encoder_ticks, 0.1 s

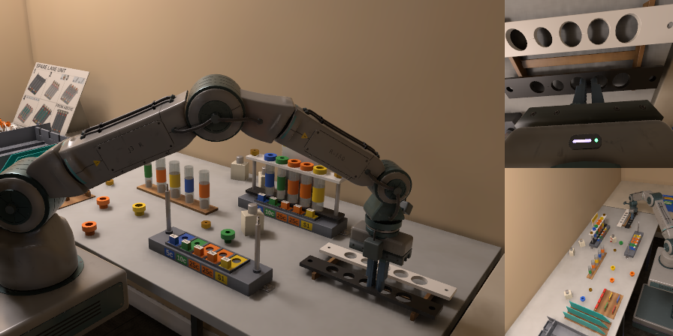R joints 54 59 7 62 -7 60 -45, 487 -509 29, 0 0 -100, -3 -100 0, 8. Torso joints 541. Base. Camera -361 -819 582, 76 56 -33, 60 -80 2
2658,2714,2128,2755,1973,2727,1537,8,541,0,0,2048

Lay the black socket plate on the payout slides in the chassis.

2658,2703,2128,2758,1974,2735,1537,0,541,0,0,2048
